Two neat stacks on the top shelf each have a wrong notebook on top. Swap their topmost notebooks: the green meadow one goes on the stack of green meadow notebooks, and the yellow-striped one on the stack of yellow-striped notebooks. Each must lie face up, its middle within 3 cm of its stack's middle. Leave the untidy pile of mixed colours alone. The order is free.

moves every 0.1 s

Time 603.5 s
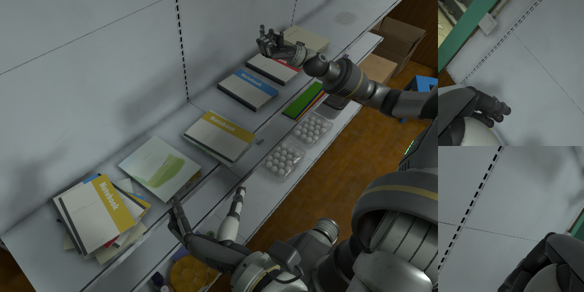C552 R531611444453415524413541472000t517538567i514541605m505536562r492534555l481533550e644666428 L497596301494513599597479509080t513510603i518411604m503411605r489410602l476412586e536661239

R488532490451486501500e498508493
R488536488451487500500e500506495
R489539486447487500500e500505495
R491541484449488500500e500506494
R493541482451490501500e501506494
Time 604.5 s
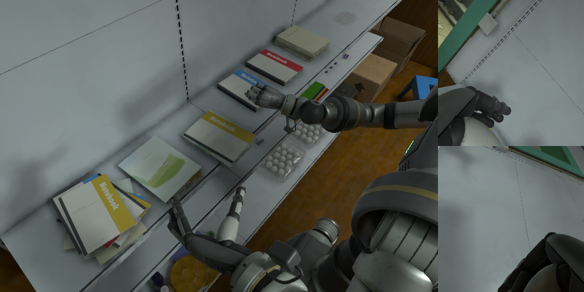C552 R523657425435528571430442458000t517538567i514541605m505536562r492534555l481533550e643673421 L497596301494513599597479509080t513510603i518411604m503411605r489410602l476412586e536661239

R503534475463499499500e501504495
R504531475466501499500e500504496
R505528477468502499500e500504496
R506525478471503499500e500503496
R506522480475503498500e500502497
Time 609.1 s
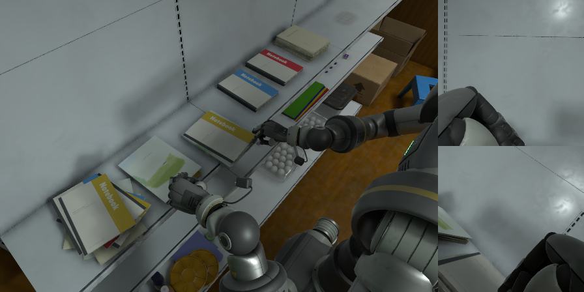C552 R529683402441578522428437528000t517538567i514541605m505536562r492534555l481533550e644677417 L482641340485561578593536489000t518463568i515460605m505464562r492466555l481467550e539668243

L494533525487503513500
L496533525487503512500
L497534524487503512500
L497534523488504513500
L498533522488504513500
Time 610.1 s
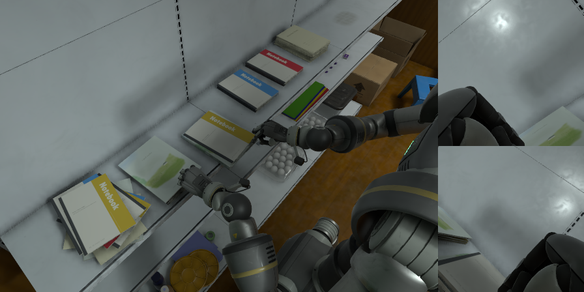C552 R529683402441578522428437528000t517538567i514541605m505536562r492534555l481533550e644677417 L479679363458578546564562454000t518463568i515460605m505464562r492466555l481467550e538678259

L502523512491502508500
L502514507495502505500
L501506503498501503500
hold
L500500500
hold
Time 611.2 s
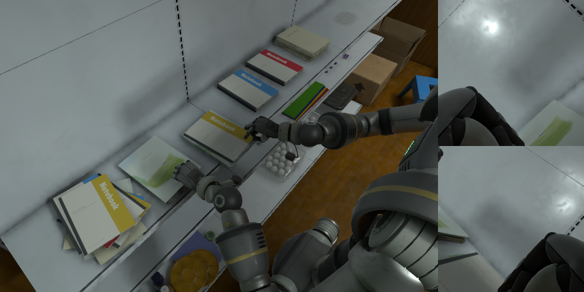C552 R521683407442578522427438528000t517538567i514541605m505536562r492534555l481533550e639676418 L471684372453579541559562448000t518463568i515460605m505464562r492466555l481467550e535680267

R457502526e465488509 L458503529499499499500
R456503527499499499500 L457504530499499499500
R457505527499499498500 L457504530499500499500
R457506527 L457506530499500499500
R457509526500499499500 L457509529
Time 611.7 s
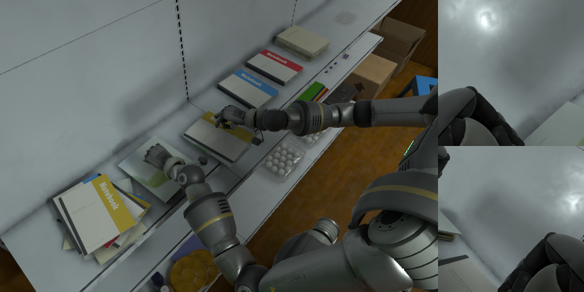C552 R497686422443580521425440527000t517538567i514541605m505536562r492534555l481533550e619670420 L448687388455580539561560447000t518463568i515460605m505464562r492466555l481467550e522674289

R459511525500499498500 L459512528500500499500
R467511521 L467511522499500499500
R477510515e477490496 L477511516
R489511508 L489512508500499499500
R497511503 L497512502
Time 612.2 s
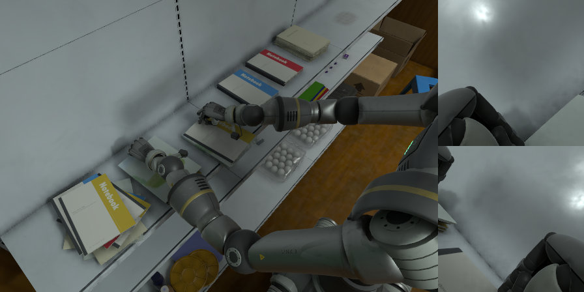C552 R483693430445581520424441526000t517538567i514541605m505536562r492534555l481533550e604664418 L434693397456581538562558447000t518463568i515460605m505464562r492466555l481467550e516667306

R500508500 L500507500500500500500
Ri500499500
R500503500499500499500 Li499500500
hold
hold
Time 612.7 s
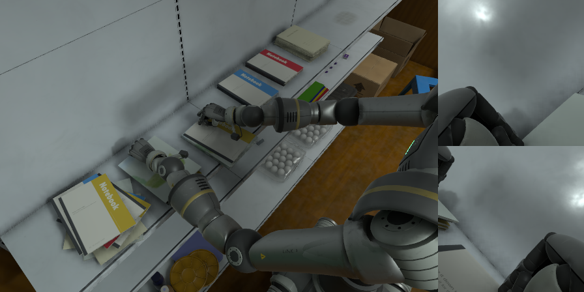C552 R483693430445581520424441527000t517538567i514541605m505536562r492534555l481533550e604665417 L435694398456581539561559447000t518463568i514459605m505464562r492466555l481467550e517667307

R496499503 L495499502i500502499
R492495507 L491496505
R487497510i500499500 L487498509i500502499
R486501509 L486501511i500499500
R491504506 L491504507i500499501
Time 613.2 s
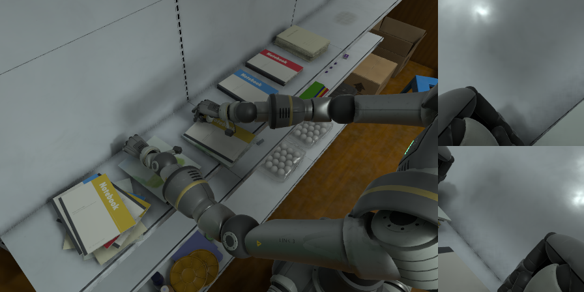C552 R478693434445581519423442527000t517538567i515539604m505536562r492534555l481533550e599662417 L429693401456581538562559447000t518463568i515461604m505464562r492466555l481467550e514662313

R498506502i500501500 L498506502
R505504497 L505504497
R510501493 L510501492
R515500490i500502501 L515500487
R518500487i499502501 L520500484
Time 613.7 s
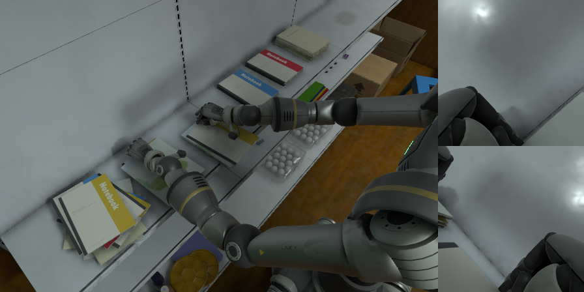C552 R483694431445581519423442527000t517538567i514543605m505536562r492534555l481533550e602664416 L434695398456581538562558447000t518463568i514459605m505464562r492466555l481467550e516666309

R520500486 L523500482e509517469
R520500486i500498499 L523500482
R516500489i501496499 L519501486i500502499
R511499492i500497499 L513499490
R506492496501500501500i500497499 L507491495501500501500i500502499
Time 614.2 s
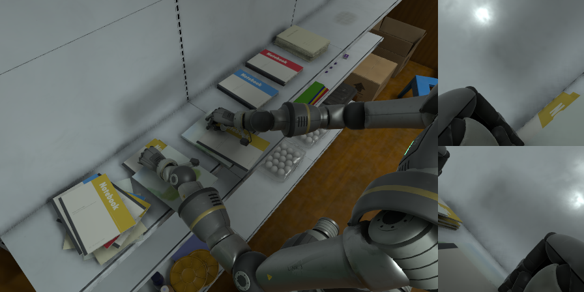C552 R491693425445581520424441527000t517538567i514541605m505536562r492534555l481533550e612669417 L444694390455581538562559447000t518463568i515460604m505464562r492466555l481467550e521673296

R503483497501500502500i500498499e504496506 L504483497i499500500
R506476495501500502500e506494509 L506477495501500501500i500500501
R511475493501500502500e510496509 L510475492502500502500
R514480490500500502500 L513479490502500502500
R513486491500500502500 L513486491501500502500
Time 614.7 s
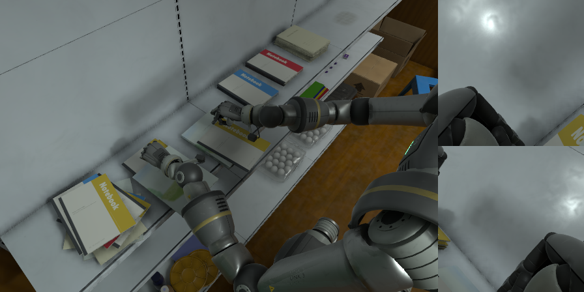C552 R496682421442578521426438526000t517537567i515538604m505536562r492534555l481533550e616668421 L449682386453578541560562449000t518463568i515461604m505464562r492466555l481467550e521673289

R507493495 L507493494
R502498499
hold
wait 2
Lt500500506i499491503m500500504r500500501
Lt498506524i499478504m499498517r500501511l501502504
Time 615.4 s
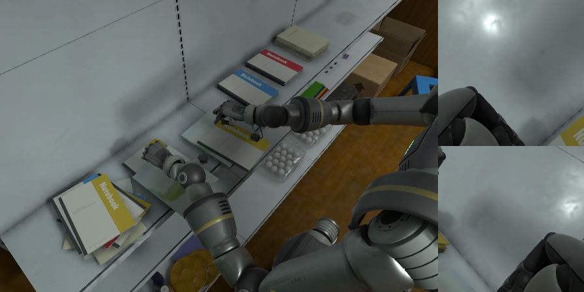C552 R497680421441578521426437526000t517537567i515538604m505536562r492534555l481533550e618668421 L450681385452578541559563449000t518463569i515460604m505464563r492466556l481467550e522674287

Lt496527535i500464503m498480535r499491533l500500522
Lt496542530i502460499m498454538r498461545l498479539
Lt497541514i502471498m499455526r498446535l495453534
Lt499524502i503481497m500467509r499457516l495450517
Lt499511498i502488497m500483500r500474500l498462498
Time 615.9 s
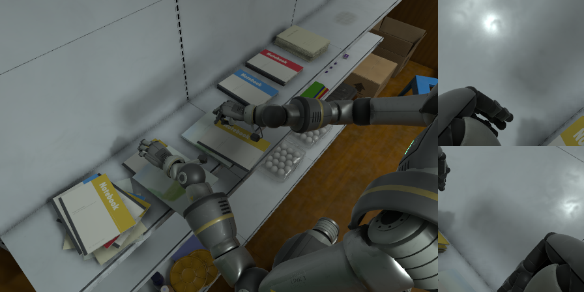C552 R497680421441578521426437526000t517537567i515538604m505536562r492534555l481533550e618668421 L450681385452578541559563449075t513506604i516418606m503419606r489421604l477430592e522674287

Lt499505499r500489498l500485495
Ll500492496
Ri500501500
Rt500500506i499508502m500500503r500500501
Rt499494523i498524504m499502517r500499511l500499505
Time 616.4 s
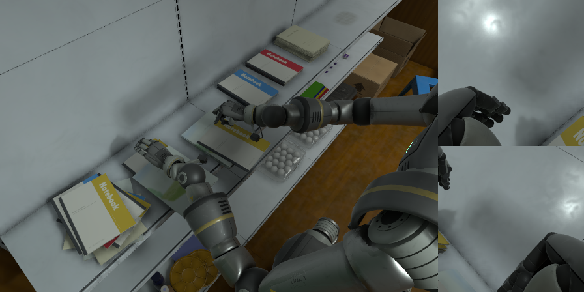C552 R497680421441578521426437526000t517537568i515538604m505536563r492534556l481533550e618668421 L450681385452578541559563449080t512511603i517411604m503411605r489410602l476412586e522674287

Rt497474536i499540503m499519535r499506532l500501523
Rt496455530i501543499m499546538r497537545l498521539
Rt497458515i504532497m499546526r497552536l494546534
Rt498474502i503518496m499533509r499546516l495554514
Rt499489498i503509497m500518500r500525502l498535499
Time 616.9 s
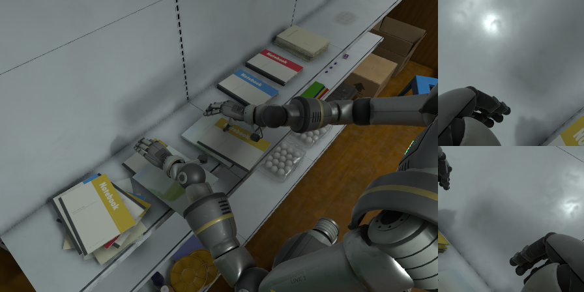C552 R497680421441578521426437526072t513496605i516583606m504578606r489571604l477561592e618668421 L450681385452578541559563449080t512511603i517411604m503411605r489410602l476412586e522674287

Rr501512498l500517494
Rm500505500
R501500499t500501500i500499500m500498500r500502499l500501500 L501500500t500494501i500501500m500502500r500502500l500501501
R504500497501501501500t500504501i500497500m500493500r500496500l500496502 L505500497t500491501i500505501m500506500r500505500l500504502
R510499493t500508501i500494500m500490500r500492500l500493504 L510499493501501501500t500488501i500508501m500509500r500509500l500506503
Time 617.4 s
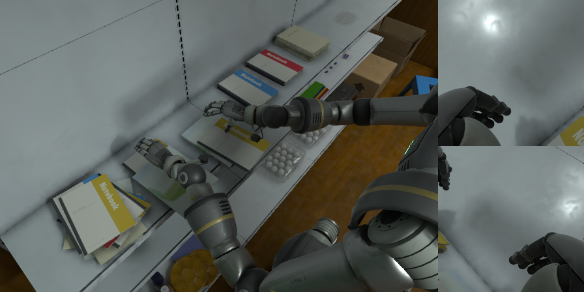C552 R498680420441578522427437526080t513491604i517583606m504587605r490588602l476585587e619669421 L451681385452578541559563449080t513506604i517413605m503413605r490412602l476413586e522674287

R519498485501502502500t500510501i500493499m500489500r500490500l501492504 L519498485502501502500t500489500i500510501m500511500r500510500l500508504
R528497479502503504500t500511500m500489500r500489500l501493503 L529497478502502503500t500489500i500510500m500511500r500511500
R533498475503503504500t500511500i500494499m500488500r500489500l501492502e527516489 L534498474502502504500t500489500i500511500m500511500r500511500l501505502
R534499474503503504500t500511500i500493500m500488500r500489500l500491501e527514489 L536499473503502504500t500488500i500511500m500511500r500511500l501506502
R534501474503503504500t500512500i500490500m500488500r500489500l500490500 L536501474503502504500t500488500i500511500m500511500r500511500l500509501
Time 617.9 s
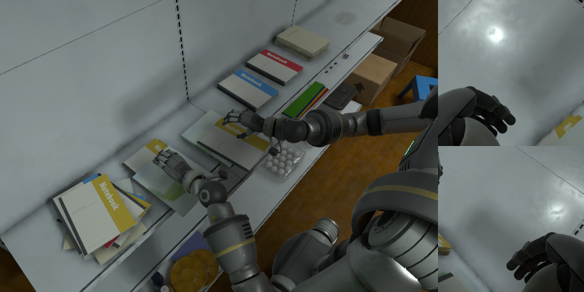C552 R513679409437573528432432527052t513506604i517573605m504569605r490571602l477573592e631677416 L466680373449573546554568450047t513489604i517429605m503429605r490428602l477423591e533679271

R535503474503503504500t500512500i500489500m500489500r500489500l499491499 L535502473502502504500t500492500i500511500m500511500r500511500l500510501e529506467
R534504474503503504500t500511500i500489500m500495500r500489500l499492499 L535503473502502504500t500497500i500511500m500510500r500511500l500511500e531504468
R533506474502503503500t500508500i500495500m500495500r500495500l500496500 L535505474503502504500t500498500i500505500m500505500r500505500l500510500
R532510476502503503500t500503500i500495500r500496500l500496500 L533510476503502504500t500498500i500504500m500504500r500504500l500505500
R529514478503503504500m500499500e528509480 L530514478502502504500t500497500l500505500
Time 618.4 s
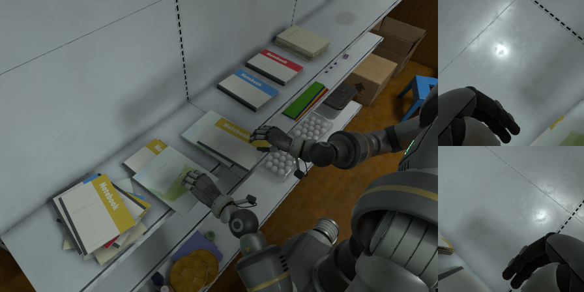C552 R532682395434567535439426527026t513520605i517560605m504558605r490559602l477561592e647685404 L485682359446567551546574452027t513481604i517441605m503442605r490441602l477438592e553682255

R520514485502502503500t501513496i500490498m500496499l500498500 L522515484501502503500t501493499i500505499m500502500
R511512492501502502500t500501500i500499500m499500500 L512513491501501502500t500501500i500501500m500501500l500501500
R504508497t501510497i500495498m500497499 L504508497t500499500m500499500l500501500
R501503498500500500500t500495502i500503501m500501501 Lt499501500m500499500
R499500500t500496501
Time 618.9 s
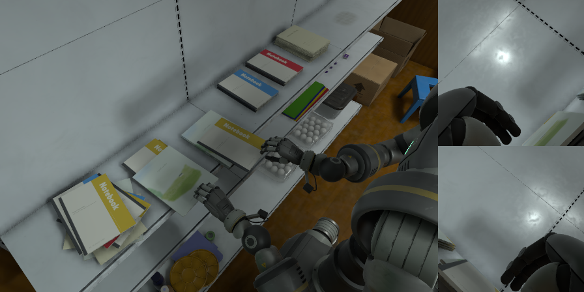C552 R538687390433564538442423527014t513528603i517554604m503556605r490558602l477560592e653687399 L492687354444564553543577452023t513478604i517443605m503443605r490442602l477441592e565684252

hold
hold
R500500500
R501502500502500502500 L500502500502500502500
R502507500506499508500 L500506499506501508500
